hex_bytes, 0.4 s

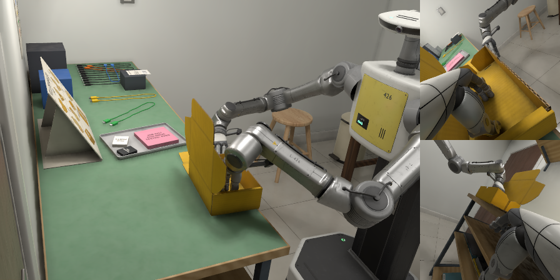R 102 793 1365, 4 81 -58, -13 -57 -81, 104, tips 9 -10 133, 25 113 135, 7 113 135, -11 113 132. L 104 691 1030, 0 100 0, 29 0 -96, 49, tips 13 -18 134, 25 -83 136, 7 -83 135, -11 -84 131. Base. Camera 1510, 3 44 90, 100 -7 0

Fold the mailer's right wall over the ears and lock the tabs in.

82D99D50D94884C7800008008008008008008008008008008008008008008008008008008007BD800800800800800800800800800800800800800800800
